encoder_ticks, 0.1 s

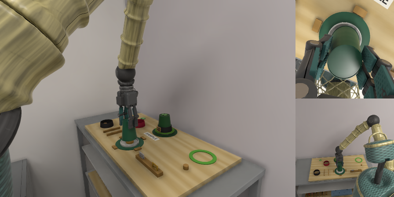R joints 138 13 28 115 -45 -40 69, 652 -79 123, -1 0 -100, -29 -96 0, 52. Torso joints 621. Base. Camera 15 -531 411, 86 46 -22, 47 -88 -3
3622,2193,2362,3356,1532,1596,2835,52,621,0,0,2048

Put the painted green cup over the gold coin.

3619,2192,2361,3356,1531,1600,2835,52,621,0,0,2048
